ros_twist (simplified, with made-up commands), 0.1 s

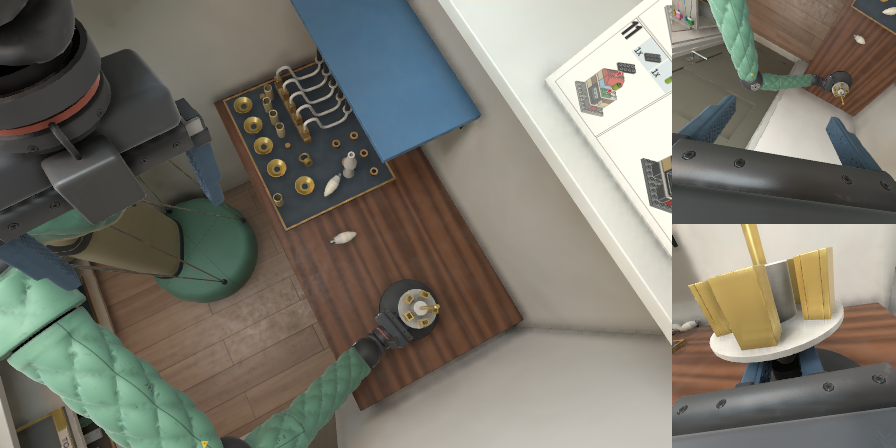R 872 -405 84, 83 55 -2, 55 -83 0, 27. L 465 -317 932, -6 -28 -96, 83 51 -20, 110. Base. Camera 601 -399 1215, 5 24 -97, 99 -11 2

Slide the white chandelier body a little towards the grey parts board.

right_twist: {linear: {x: -0.005, y: 0.030, z: 0.034}, angular: {x: 0.01, y: 0.00, z: -0.45}}
right_gripper: {position: 0.000}
left_twist: {linear: {x: -0.001, y: 0.003, z: 0.001}, angular: {x: 0.00, y: 0.00, z: 0.00}}
left_gripper: {position: 0.110}
cmd_vel: {linear: {x: 0.000, y: 0.000}, angular: {z: 0.00}}
